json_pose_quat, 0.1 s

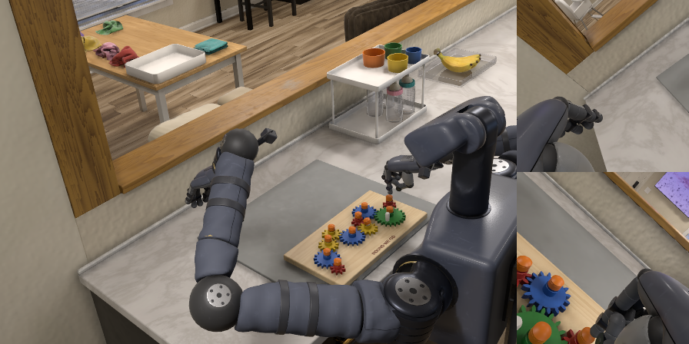R 401 -395 84, 26 1 -96, 96 3 26, 0, tips 21 44 80, 18 47 124, 6 43 75, -10 40 67, -22 39 60. L 540 159 320, 0 0 -100, -99 13 0, 96, tips 15 12 123, 21 -106 124, 4 -106 125, -13 -107 122, -28 -104 102. Base. Camera -274 998 1109, 55 -66 -52, -80 -59 -10
{"right": {"position": [0.401, -0.395, 0.084], "rotation": [0.093, 0.688, 0.713, 0.095], "gripper": 0.000, "thumb": [0.021, 0.044, 0.080], "index": [0.018, 0.047, 0.124], "middle": [0.006, 0.043, 0.075], "ring": [-0.010, 0.040, 0.067], "little": [-0.022, 0.039, 0.060]}, "left": {"position": [0.540, 0.159, 0.320], "rotation": [0.001, -0.658, 0.753, -0.002], "gripper": 0.096, "thumb": [0.015, 0.012, 0.123], "index": [0.021, -0.106, 0.124], "middle": [0.004, -0.106, 0.125], "ring": [-0.013, -0.107, 0.122], "little": [-0.028, -0.104, 0.102]}, "base": [0.000, 0.000, 0.000]}

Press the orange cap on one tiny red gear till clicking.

{"right": {"position": [0.401, -0.395, 0.072], "rotation": [0.093, 0.689, 0.713, 0.095], "thumb": [0.021, 0.045, 0.080], "index": [0.017, 0.047, 0.125]}}
